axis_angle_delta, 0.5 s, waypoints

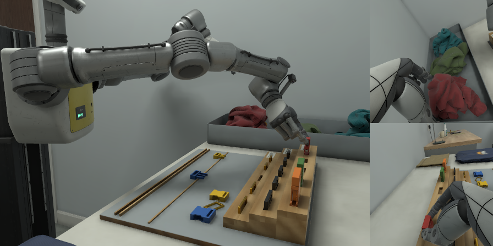R 807 -123 113, 63 -28 -73, -44 -90 -3, 13, tips 15 29 134, 17 67 135, 7 49 68, -11 47 60. L 591 326 294, 0 0 -100, -100 0 0, 104, tips 9 10 133, 25 -112 135, 6 -113 135, -11 -113 131. Base. Camera 490 -987 329, -3 98 -19, 100 3 0

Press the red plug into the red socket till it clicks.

right position: 0.2 -0.1 -1.5; rotation: 0.16 0.83 0.54 0.3; gripper: 0.0; thumb: 0.5 4.3 -1.9; index: 0.7 -3.9 -2.2; middle: 0.0 0.0 0.0; ring: 0.0 0.1 0.0
left position: 0.0 0.0 0.0; rotation: 0.95 0.30 0.05 0.1
base: 0.0 0.0 0.0
